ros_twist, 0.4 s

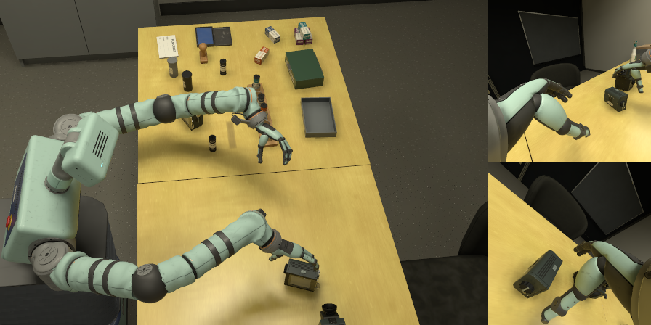R 804 -264 873, 13 -8 -99, 92 -35 15, 81, tips 13 -23 97, 17 101 97, 4 102 98. L 786 39 945, -7 -67 -74, -92 32 -20, 62, tips 13 -2 105, 17 -76 106, 3 -76 105. Camera 565 -933 2258, 8 59 -80, 99 -11 2

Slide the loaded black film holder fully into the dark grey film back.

right_twist: {linear: {x: -0.155, y: -0.041, z: 0.099}, angular: {x: -0.20, y: -0.50, z: 0.02}}
right_gripper: {position: 0.081}
right_thumb: {thumb_x: 0.000, thumb_y: 0.000, thumb_z: 0.000}
right_index: {index_x: 0.000, index_y: 0.000, index_z: 0.000}
right_middle: {middle_x: 0.000, middle_y: 0.000, middle_z: 0.000}
left_twist: {linear: {x: -0.001, y: 0.000, z: 0.001}, angular: {x: 0.00, y: 0.00, z: 0.00}}
left_gripper: {position: 0.062}
left_thumb: {thumb_x: 0.000, thumb_y: 0.000, thumb_z: 0.000}
left_index: {index_x: 0.000, index_y: 0.000, index_z: 0.000}
left_middle: {middle_x: 0.000, middle_y: 0.000, middle_z: 0.000}
